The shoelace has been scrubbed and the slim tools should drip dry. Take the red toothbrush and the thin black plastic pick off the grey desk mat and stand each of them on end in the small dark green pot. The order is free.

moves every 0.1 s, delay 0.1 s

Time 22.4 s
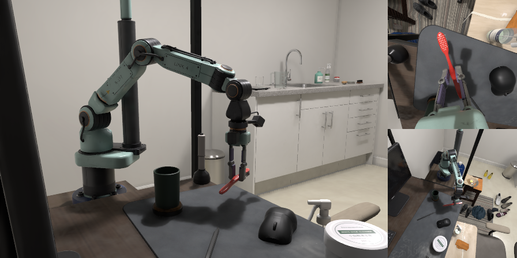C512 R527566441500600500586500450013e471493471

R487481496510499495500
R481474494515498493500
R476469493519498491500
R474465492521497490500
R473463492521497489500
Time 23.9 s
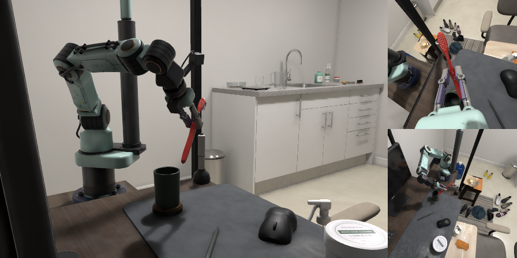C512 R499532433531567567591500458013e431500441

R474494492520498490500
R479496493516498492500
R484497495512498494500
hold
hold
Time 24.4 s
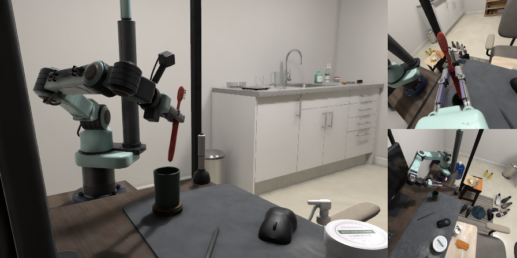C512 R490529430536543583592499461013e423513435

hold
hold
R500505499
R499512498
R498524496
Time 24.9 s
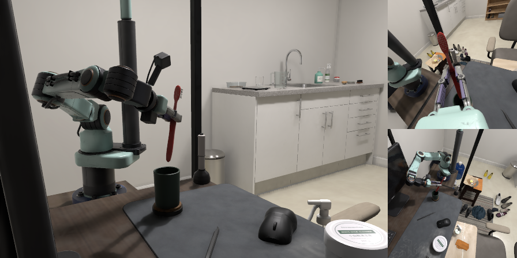C512 R489530429536541584592499461013e422514434

R498533495
R497540494
R497543493
R497540493
R498533494
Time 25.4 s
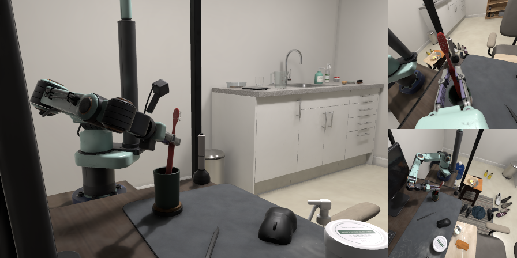C512 R488544427536541584592499461013e422518433

R499523496
R499515498
hold
hold
hold
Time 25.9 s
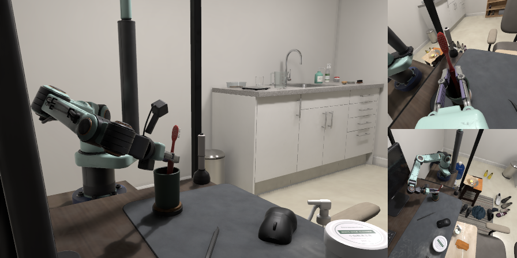C512 R487552426536541584592499461013e422522431

hold
R500500500500500500519
hold
hold
hold
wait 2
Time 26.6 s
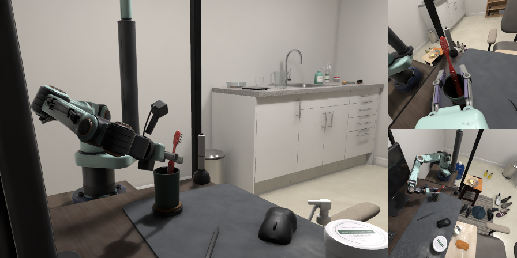C512 R487552426536541584592499461032e422522431

R500499499
R499496497
R498491494
R498488489498500501497
R499486484494499502500
R504492482489498504500e522494502
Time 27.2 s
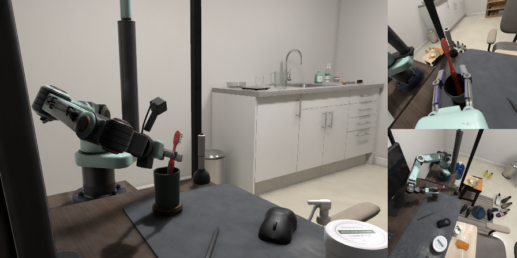C512 R487550424536541584592499461032e423521431

R509498481484498505500
R513505482481498506500
R515508482478497507500
R515510482477497508500
R516510482477497508500
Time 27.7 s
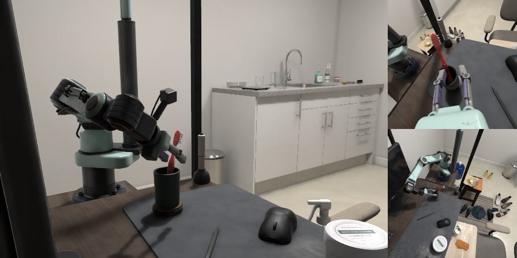C512 R490549416530560574593498464029e434518433

R516510482477497507500
R516510482477497507500
R516510482477497507500
R516510482477497508500
R516510482477497508500
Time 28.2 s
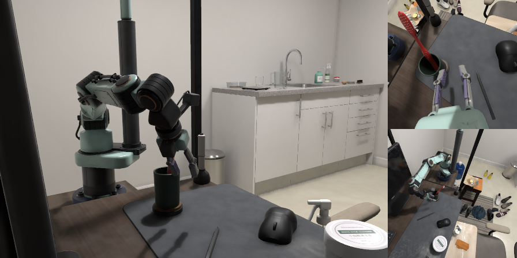C512 R496554409519583552595497469029e447514437

R516510482477497508500
R516510481477498507500
R516509482477497507500
R516509482478498507500e523502512
R515508483479497507500
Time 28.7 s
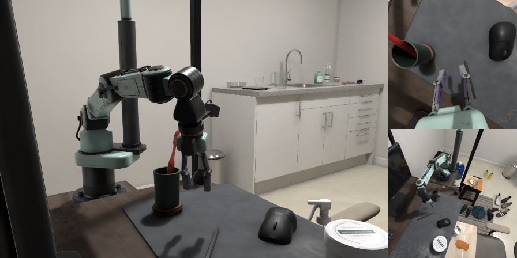C512 R503558402508597523596498474029e457513442

R512507487483498506500
R509505490488498504500
R505502494493499502500
hold
R501500499
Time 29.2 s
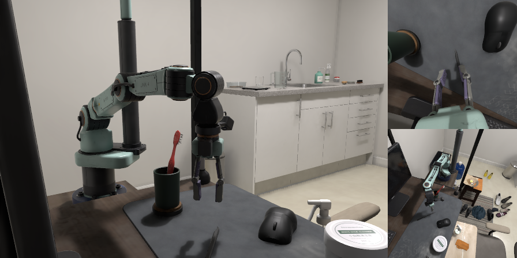C512 R507560397500600501597500477029e464514446

hold
hold
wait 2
R501506499
R502514498
R504527495
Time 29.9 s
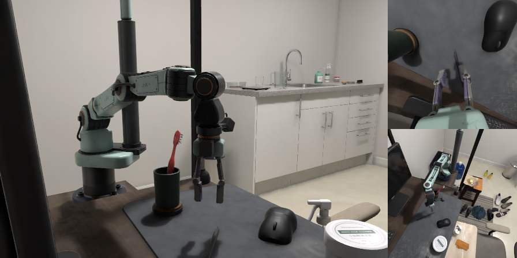C512 R508561396500600500597500477029e464514446

R505537494
R506540494
R505537495
R503527497
R502517498
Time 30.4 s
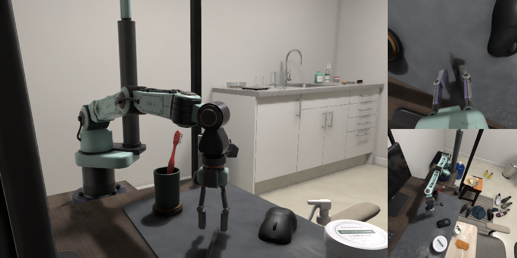C512 R510575394500600500597500477029e466522445

R500508499
hold
hold
R500501500500500500490
R500501500500500500490
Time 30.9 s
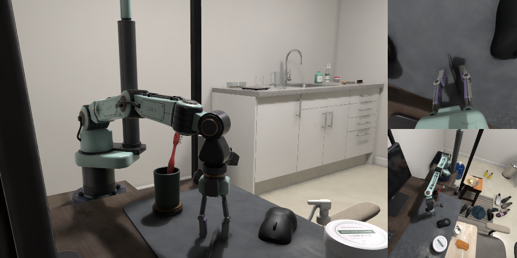C512 R510578394500600500597500477029e467524444

R500501500500500500490
R500501500500500500477
hold
hold
hold
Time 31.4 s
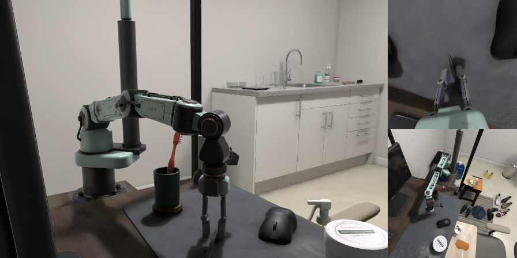C512 R510578394500600500597500477011e467524444

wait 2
R500497500
R499491501
R498481503
R497474504
R497474504
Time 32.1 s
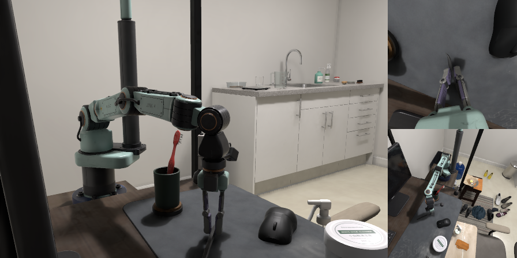C512 R510574394500600500597500477008e467522445

R497479504
R498487503
hold
hold
hold
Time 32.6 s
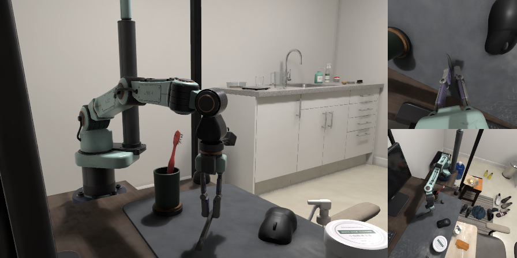C512 R509568396500600500597500477008e466517446

hold
R499495502502502497500
R497490504504506494500
R493480508508511487500
R490473512511515482500
R488465515514519478500
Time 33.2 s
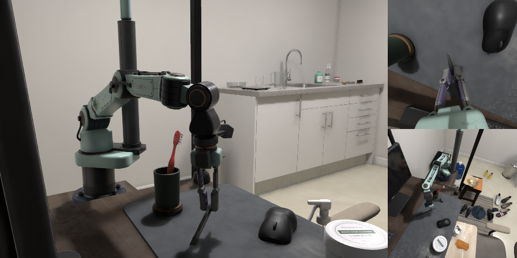C512 R507564397509600505595493470008e463512446

R487461518516520475500
R487460519517521474500
R487459519517522474500e447468505
R487460518517522474500
R486461518517522474500
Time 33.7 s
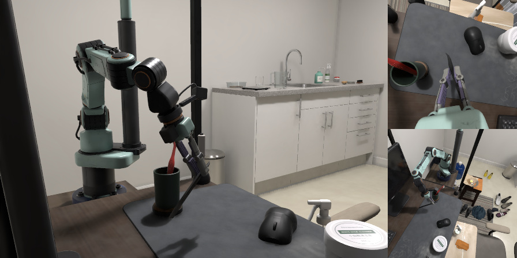C512 R502548404545587518575473440008e443496447

R486462518517522473500
R486462518517522473500
R486463518517521474500
R486464517516521474500
R486469517516521474500
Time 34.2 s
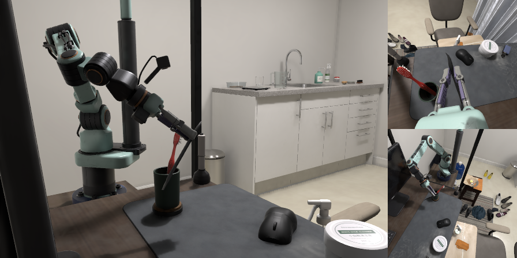C512 R496533411579560516541468415008e424486453

R485475517516522474500
R485483517517522473500
R485488517517522473500
R486492516516521474500
R486494515515520476500
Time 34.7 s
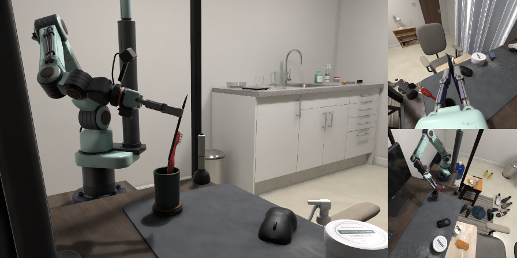C512 R491524418597524498503482402008e413480463

R489496512513516481500
R492497508509512486500
R496498505505507492500
R498499502
R499500501
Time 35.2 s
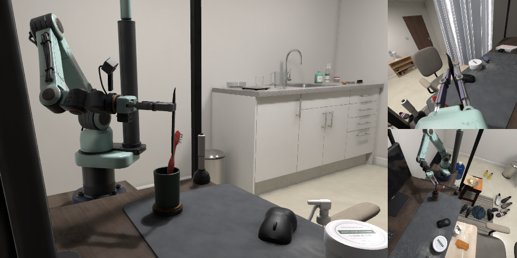C512 R487523422598504481481498402008e409479466

hold
hold
R500506500
R500512500
R500523500
R500533500
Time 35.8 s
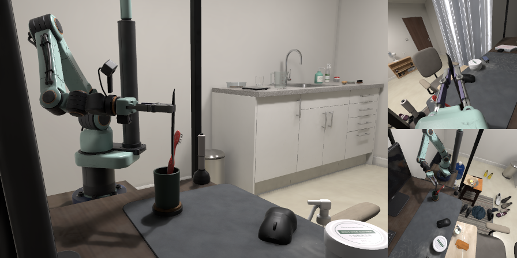C512 R487524422598503481481498402008e409480465

R500540499
R499543500
R500539500e495528471
R499534500
R500524500
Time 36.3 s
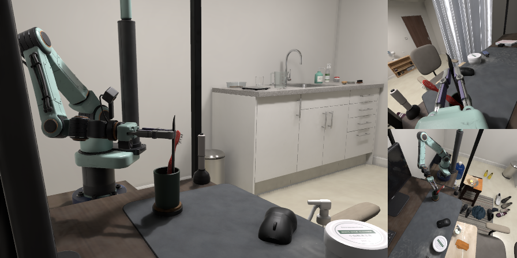C512 R486539422598503481481498402008e405490453

R499515500
R500508500
R500503500
hold
hold
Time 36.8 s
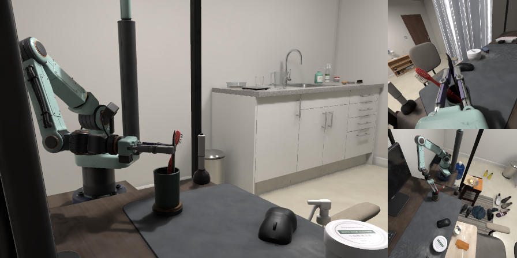C512 R486546422598503481481498402008e404495449

R500500500500500500518
hold
hold
hold
hold
hold
